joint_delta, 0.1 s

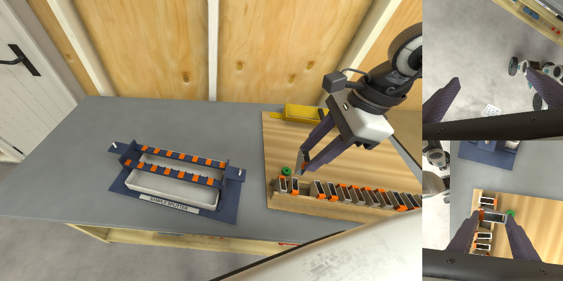R joints 120 92 -108 132 -79 91 -22, 314 -332 194, 7 15 -99, 89 -45 -1, 51. L joints 60 133 -52 136 114 -86 26, 180 449 235, 0 0 -100, 29 -96 0, 128. Torso joints 394. Base. Head -17 48. Camera 145 -23 540, 63 -20 -75, -30 -96 0

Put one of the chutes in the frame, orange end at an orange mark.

R476381504485507440592490 L500500499500500500499500 B500500500 E501500
